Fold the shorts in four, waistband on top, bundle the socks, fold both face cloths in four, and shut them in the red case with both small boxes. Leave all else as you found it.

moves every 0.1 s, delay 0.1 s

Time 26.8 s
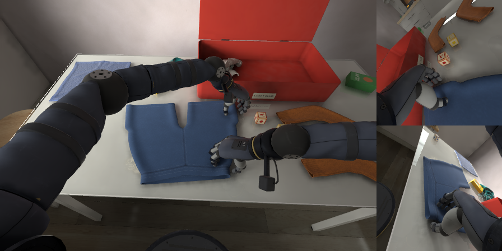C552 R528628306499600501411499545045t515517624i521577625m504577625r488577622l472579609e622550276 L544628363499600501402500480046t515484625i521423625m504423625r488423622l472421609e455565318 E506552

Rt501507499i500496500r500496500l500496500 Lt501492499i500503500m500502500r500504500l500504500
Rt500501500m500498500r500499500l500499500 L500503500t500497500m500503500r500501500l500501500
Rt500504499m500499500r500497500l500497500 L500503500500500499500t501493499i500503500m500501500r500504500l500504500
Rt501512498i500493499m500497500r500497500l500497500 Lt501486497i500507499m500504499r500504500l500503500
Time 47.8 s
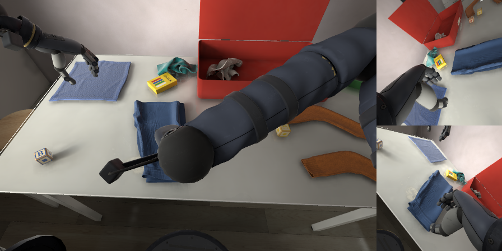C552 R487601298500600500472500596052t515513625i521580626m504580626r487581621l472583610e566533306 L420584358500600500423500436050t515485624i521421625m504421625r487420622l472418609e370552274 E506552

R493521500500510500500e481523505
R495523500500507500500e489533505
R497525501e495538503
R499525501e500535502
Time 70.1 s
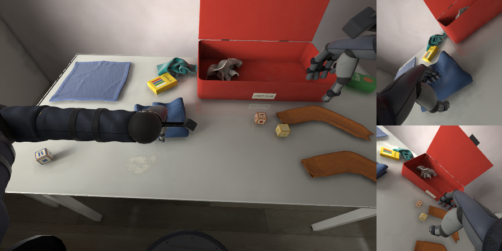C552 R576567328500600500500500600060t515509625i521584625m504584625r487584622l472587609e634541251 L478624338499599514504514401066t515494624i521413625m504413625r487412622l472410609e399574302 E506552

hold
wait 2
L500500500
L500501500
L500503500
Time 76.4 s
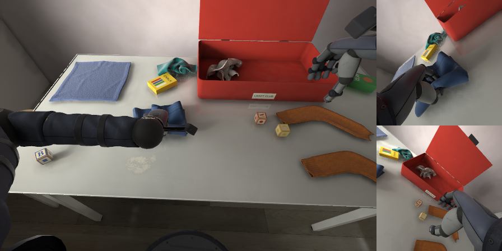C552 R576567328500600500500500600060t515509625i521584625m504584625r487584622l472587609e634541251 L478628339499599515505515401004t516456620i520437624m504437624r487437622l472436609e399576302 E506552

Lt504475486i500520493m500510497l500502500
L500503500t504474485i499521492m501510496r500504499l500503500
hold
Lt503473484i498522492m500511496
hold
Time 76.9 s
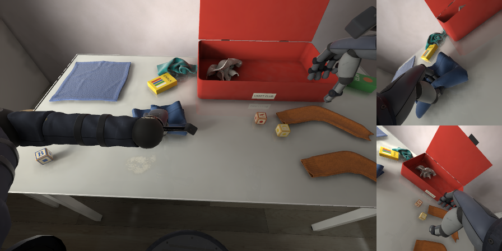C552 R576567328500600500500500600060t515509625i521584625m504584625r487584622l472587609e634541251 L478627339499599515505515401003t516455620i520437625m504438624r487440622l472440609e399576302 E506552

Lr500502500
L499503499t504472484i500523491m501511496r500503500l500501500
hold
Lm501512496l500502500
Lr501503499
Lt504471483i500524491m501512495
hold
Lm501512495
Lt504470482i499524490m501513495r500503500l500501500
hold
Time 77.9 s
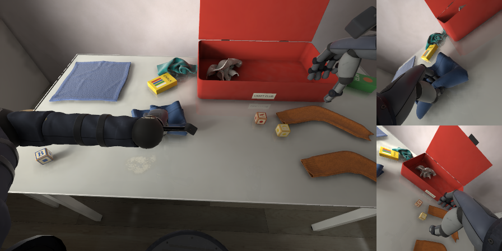C552 R576566328500600500500500600060t515509625i521584625m504584625r487584622l472587609e634541251 L478627339499599515505515401002t517455621i521437626m504438625r488442622l472442609e399576302 E506552

hold
hold
Lr500502499
Li491521491
L500500501500500500500t501468481
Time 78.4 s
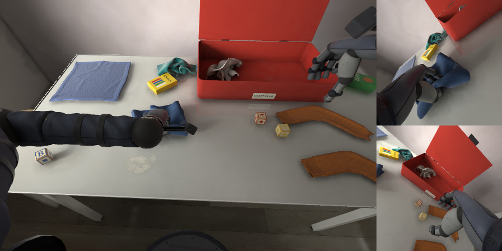C552 R576567328500600500500500600060t515509625i521584625m504584625r487584622l472587609e634541251 L478627339499599515505515401002t520456621i529440625m505439625r488444622l472443609e399576302 E506552

L500499501l501501500
L499497502i495524490m500513495
L499492503r500502500
L499487505501501500500m500513494
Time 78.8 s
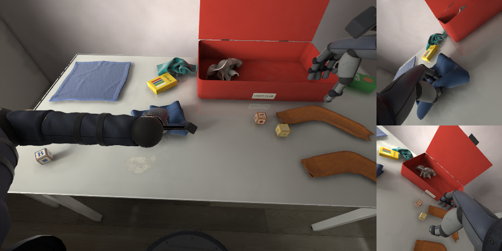C552 R576567328500600500500500600060t515509625i521584625m504584625r487584622l472587609e634541251 L478626339499599515505515401001t519455621i527439626m505440626r487444622l473444609e399576302 E506552

L500481507502501500500t502468481l500501500
L500477508503501500500
L500474508503501500500
L500472509503501500500e500485504
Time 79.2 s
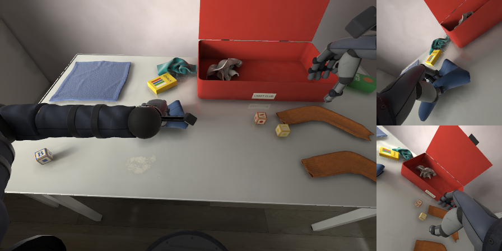C552 R576566328500600500500500600060t515509625i521584625m504584625r487584622l472587609e634541251 L478618342499598518504518402001t519455621i529440626m504440626r487446622l473445609e398573302 E506552

L501471510503501500500m500514494e501483505
L502470510504501500500
L502470510
L502471509503500500500r500501500
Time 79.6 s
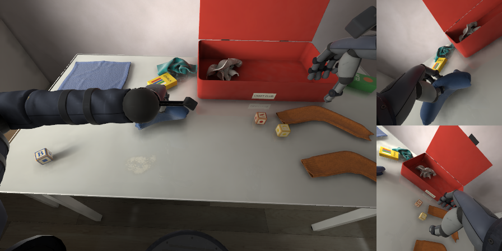C552 R576567328500600500500500600060t515509625i521584625m504584625r487584622l472587609e634541251 L478606347499597523503523403000t519455621i529440626m503440626r487446622l473445609e398566304 E506552

L502471510503501500500
L503471510503501500500t502468480
L503471510503501500500e503484504
L504470510503500500500
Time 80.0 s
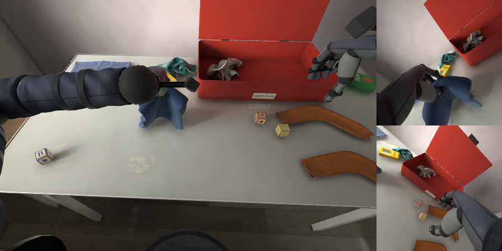C552 R576567328500600500500500600060t515509625i521584625m504584625r487584622l472587609e634541251 L480593351499596527502527404000t519455621i529440626m503441626r487446622l473445609e399562306 E506552

L504470509503501500500
L505471509503501500500
L505471509i490523490
L505471509502500500500
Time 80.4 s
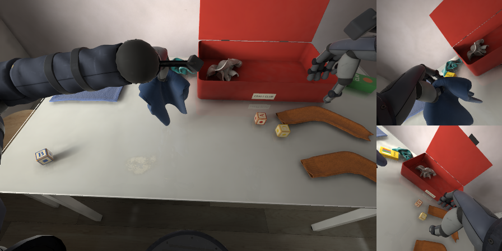C552 R576567328500600500500500600060t515509625i521584625m504584625r487584622l472587609e634541251 L481581355500595531501531405000t519455621i529440625m503441626r487447622l473445609e401556308 E506552

L505471509503501500500l500501500
Re500501500 L506472509503501500500t503467480i488520491r500501500e506484504
L506474508503501500500
L505478507
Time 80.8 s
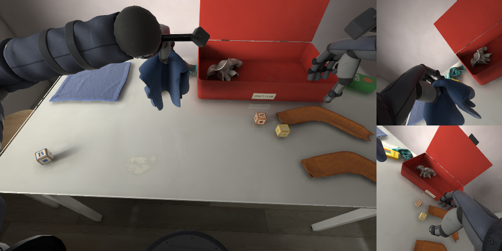C552 R576567327500600500500500600060t515509625i521584625m504584625r487584622l472587609e634541251 L484569359500594534500534406000t518455621i531442625m503440626r487447622l473445609e404550310 E506552

L504482506502500500500m502514493
L503485505
L503489503
L502492502501501500500
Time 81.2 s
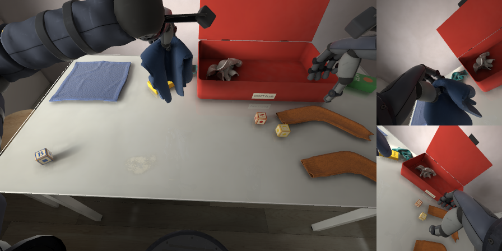C552 R576567328500600500500500600060t515509625i521584625m504584625r487584622l472587609e634541251 L485562362500593536500536407000t518455621i531442625m503440626r487447622l473446609e407546311 E506552

hold
hold
hold
hold
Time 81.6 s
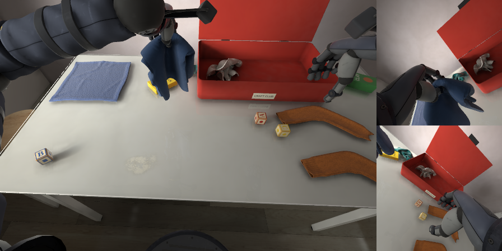C552 R576567328500600500500500600060t515509625i521584625m504584625r487584622l472587609e634541251 L486560362500593537499537407000t518455621i531442625m503440626r487447622l473446609e408545311 E506552

hold
hold
hold
hold
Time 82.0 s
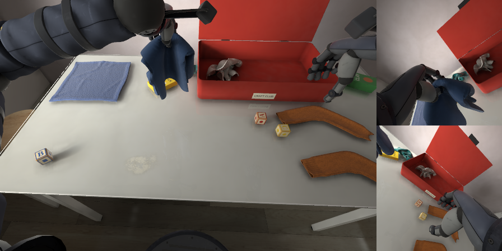C552 R576567328500600500500500600060t515509625i521584625m504584625r487584622l472587609e634541251 L486560362500593537499537407000t518455621i531442625m503440626r487447622l473446609e407545311 E506552

hold
hold
hold
hold
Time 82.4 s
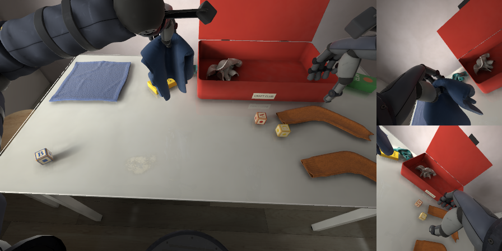C552 R576567328500600500500500600060t515509625i521584625m504584625r487584622l472587609e634541251 L486560362500593537499537407000t518455621i531442625m503440626r487447622l473446609e407545311 E506552

hold
hold
hold
hold
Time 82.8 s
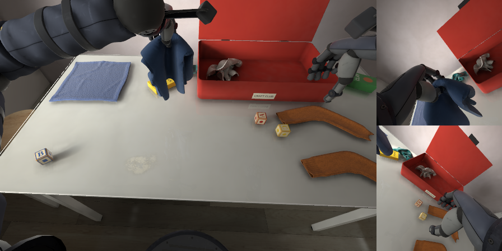C552 R576567328500600500500500600060t515509625i521584625m504584625r487584622l472587609e634541251 L486560362500593537499537407000t518455621i531442625m503440626r487447622l473446609e407545311 E506552

hold
hold
hold
hold
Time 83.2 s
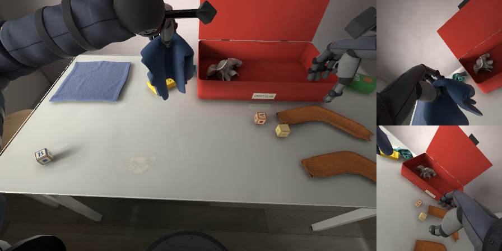C552 R576567328500600500500500600060t515509625i521584625m504584625r487584622l472587609e634541251 L486560362500593537499537407000t518455621i531442625m503440626r487447622l473446609e407545311 E506552

hold
hold
hold
hold
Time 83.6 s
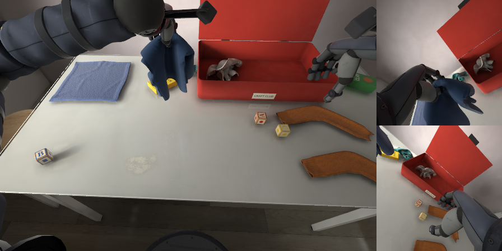C552 R576567328500600500500500600060t515509625i521584625m504584625r487584622l472587609e634541251 L486560362500593537499537407000t518455621i531442625m503440626r487447622l473446609e407545311 E506552

hold
hold
hold
hold
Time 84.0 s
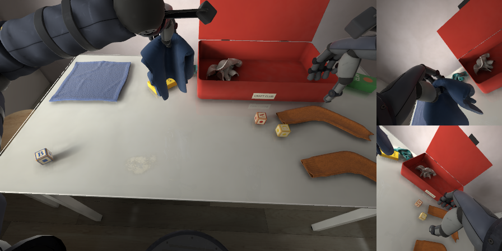C552 R576567328500600500500500600060t515509625i521584625m504584625r487584622l472587609e634541251 L486560362500593537499537407000t518455621i531442625m503440626r487447622l473446609e407545311 E506552

hold
hold
hold
hold
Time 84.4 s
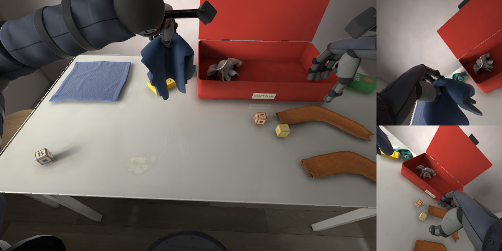C552 R576567328500600500500500600060t515509625i521584625m504584625r487584622l472587609e634541251 L486560362500593537499537407000t518455621i531442625m503440626r487447622l473446609e407545311 E506552

hold
hold
hold
hold
